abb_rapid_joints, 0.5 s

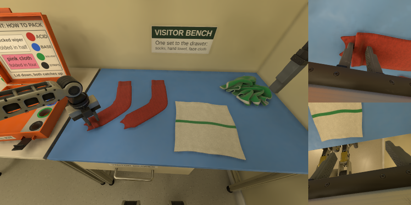R joints -6 117 19 117 120 -88 33, 334 -343 1109, 0 0 -100, 0 -100 0, 110. L joints 63 55 -82 96 73 -76 81, 438 286 814, 0 0 -100, 64 -76 1, 28. Torso joints 423. Base. Head 0 48. Camera 118 -1 1295, 67 0 -74, 0 -100 0
T_ROB_R: MoveAbsJ [-5.7,117.2,19.4,117.1,119.8,-88.3,32.7], vmax, fine, tool0;
T_ROB_R: g_MoveTo 110.0;
T_ROB_L: MoveAbsJ [62.5,55.5,-82.2,95.7,73.1,-76.5,81.3], vmax, fine, tool0;
T_ROB_L: g_MoveTo 28.3;
Set_torso [423.0];
Set_base [0.0,0.0,0.0];
Set_head [0.0,48.0];

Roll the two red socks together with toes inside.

T_ROB_R: MoveAbsJ [-6.0,117.5,19.6,116.9,120.0,-88.3,32.6], vmax, fine, tool0;
T_ROB_L: MoveAbsJ [62.2,55.1,-82.5,95.3,72.6,-76.4,81.4], vmax, fine, tool0;
T_ROB_L: g_MoveTo 9.6;
Set_base [-0.2,0.0,0.0];
